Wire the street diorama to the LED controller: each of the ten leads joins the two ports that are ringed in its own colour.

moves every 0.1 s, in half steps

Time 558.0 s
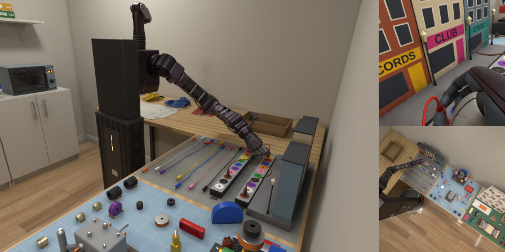C521 R588611469576564491491497400003t514528590i516549592m506538553r492536547l482535543e530582558

R502504500
R502504500t502507498i501492496
R500504500
hold
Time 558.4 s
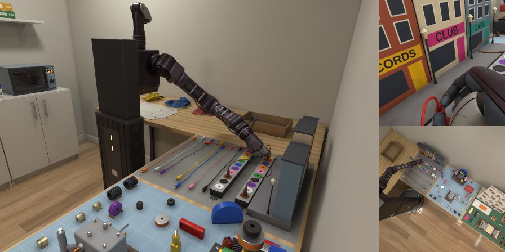C521 R588612469576564491491497400003t515528591i515548592m506538553r492536547l482535543e530582558

R498502502
hold
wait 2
R498498498
hold
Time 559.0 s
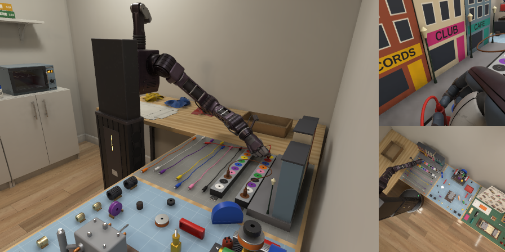C521 R588612469576564491491497400003t515528591i515548592m506538553r492536547l482535543e529582558

hold
R498500500
R498502500
R498502502
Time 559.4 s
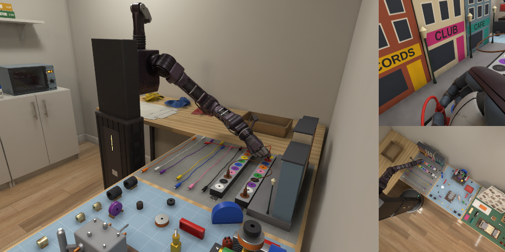C521 R588612469576564491491497400003t515528591i515548592m506538553r492536547l482535543e529582557

R498502502
R498504502
hold
R500504502t500509495i502492495
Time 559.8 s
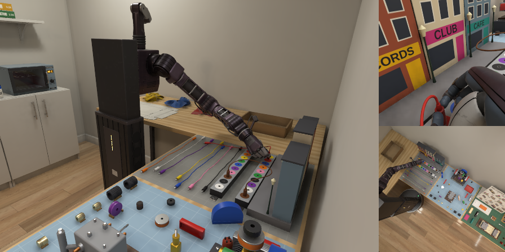C521 R588613469576564491491497400003t516528591i515548591m506538553r492536547l482535543e529583557

Rt500511494i502491494
Rt500512493i502489493
Rt500514493i502488493
Rt500515492i502486491
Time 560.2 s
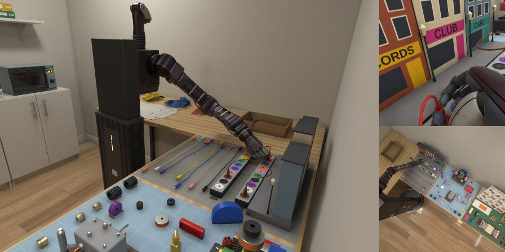C521 R588613469576564491491497400002t516528590i517548591m506538553r492536547l482535543e529583557

Rt501517491i502485490
hold
hold
hold
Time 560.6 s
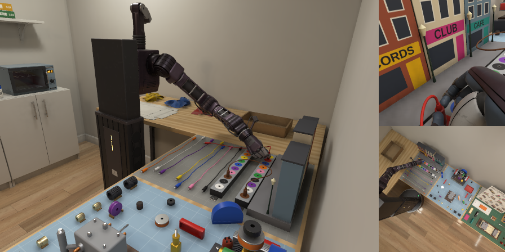C521 R588613469576564491491497400003t515528591i515548591m506538553r492536547l482535543e529583557

hold
hold
hold
hold
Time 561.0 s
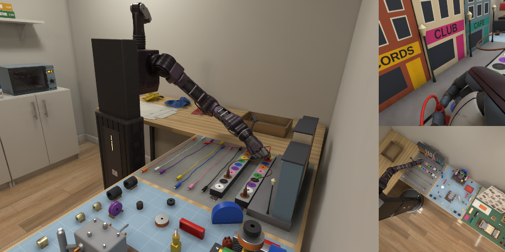C521 R588613469576564491491497400003t516528591i515548591m506538553r492536547l482535543e529583557

R500504502500500504500
R500508502502500510500
R500512504502500512500
R500516504502500512500
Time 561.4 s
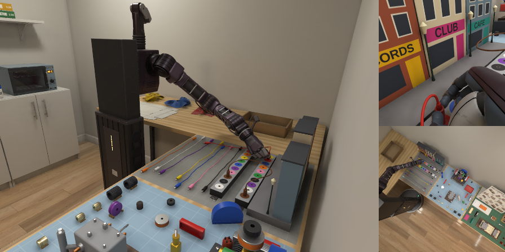C521 R588614469573568491491497400002t517528591i515548591m506538553r492536547l482535543e530581557

R500512504
hold
Rt499517490
hold
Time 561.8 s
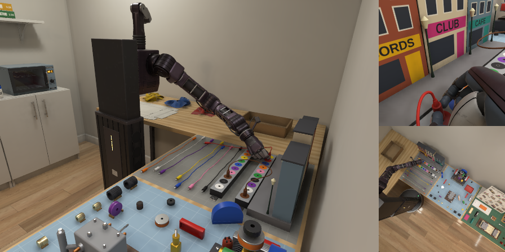C521 R588615469570570492491497400002t516528591i515548591m506538553r492536547l482535543e531580557

Rt499513493i503488493
R500502502t500505498i501496498
R500500502500500502500t500499500i500501500
R500500502500500506500t500497500i499503500
